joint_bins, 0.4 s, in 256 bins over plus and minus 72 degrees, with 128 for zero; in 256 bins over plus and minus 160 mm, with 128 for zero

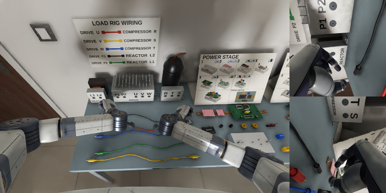R joints 27 27 -66 96 -25 -104 45, 487 -246 52, -2 -77 -64, 99 -10 9, 12, tips 15 28 124, 15 65 126, 6 44 75, -10 40 66, -22 39 60. L joints 47 31 -92 94 -8 -97 57, 531 238 53, 12 76 -64, -99 9 -8, 11, tips 15 -28 125, 15 -65 125, 6 -44 75, -10 -40 66, -22 -39 59. Torso joints 823. Base. Head 0 52. Camera 125 0 707, 61 0 -79, 0 -100 0

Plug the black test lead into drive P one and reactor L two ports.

127 127 128 126 127 129 129 32 128 128 128 128 128 128 128 128 128 128 128 128 128 128 128 127 127 128 126 127 129 129 31 128 128 128 128 128 128 128 128 128 128 128 128 128 128 128 128 128 128 128 128 128
